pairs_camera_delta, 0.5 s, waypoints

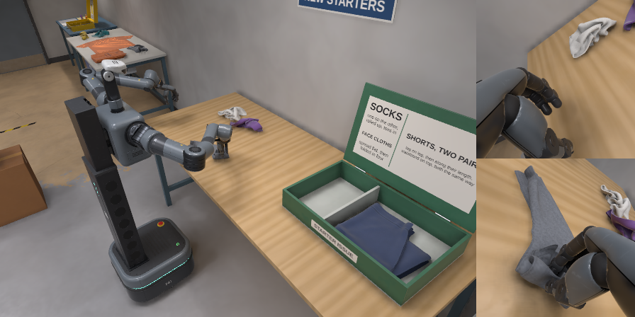R -93 -23 1902, 6 86 51, -20 -50 85, 2, tips 17 40 122, 24 58 124, 6 58 124, -13 53 121. L -440 -380 2196, 6 83 56, -74 42 -53, 47, tips 16 -15 124, 26 -78 125, 6 -78 124, -15 -78 121. Base. Camera 1076, -6 -83 -56

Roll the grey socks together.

R: position x=-5 y=-29 z=-6 rotation rx=-15.1 ry=+0.7 rz=-3.8 grip=-1 thumb thumb_x=+6 thumb_y=+37 thumb_z=-21 index index_x=-2 index_y=-23 index_z=-11 middle middle_x=+0 middle_y=-12 middle_z=-5 ring ring_x=+0 ring_y=-1 ring_z=+0 | L: position x=+0 y=+0 z=+0 grip=+1 thumb thumb_x=+0 thumb_y=+0 thumb_z=+0 index index_x=+0 index_y=+0 index_z=+0 middle middle_x=+0 middle_y=+0 middle_z=+0 ring ring_x=+0 ring_y=+0 ring_z=+0 | base forward=+0 left=+0 turn_left=+0.0
